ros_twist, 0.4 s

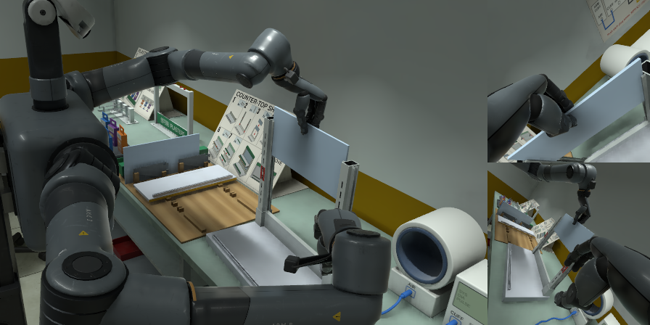R 417 -432 289, 28 41 -87, 48 73 50, 50, tips 17 13 124, 27 80 125, 6 80 125, -16 80 121. L 609 -113 385, 4 -1 -100, -100 5 -4, 0, tips 16 -37 123, 24 -53 125, 6 -53 124, -13 -52 121. Base. Camera -79 -957 764, 47 78 -41, 87 -50 5

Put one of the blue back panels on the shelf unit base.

right_twist: {linear: {x: 0.000, y: 0.000, z: 0.000}, angular: {x: 0.00, y: 0.00, z: 0.00}}
right_gripper: {position: 0.050}
right_thumb: {thumb_x: 0.000, thumb_y: 0.000, thumb_z: 0.000}
right_index: {index_x: 0.000, index_y: 0.000, index_z: 0.000}
right_middle: {middle_x: 0.000, middle_y: 0.000, middle_z: 0.000}
right_ring: {ring_x: 0.000, ring_y: 0.000, ring_z: 0.000}
left_twist: {linear: {x: 0.001, y: -0.001, z: -0.207}, angular: {x: 0.00, y: 0.00, z: 0.00}}
left_gripper: {position: 0.000}
left_thumb: {thumb_x: 0.000, thumb_y: 0.000, thumb_z: 0.000}
left_index: {index_x: 0.000, index_y: 0.000, index_z: 0.000}
left_middle: {middle_x: 0.000, middle_y: 0.000, middle_z: 0.000}
left_ring: {ring_x: 0.000, ring_y: 0.000, ring_z: 0.000}
cmd_vel: {linear: {x: 0.000, y: 0.000}, angular: {z: 0.000}}
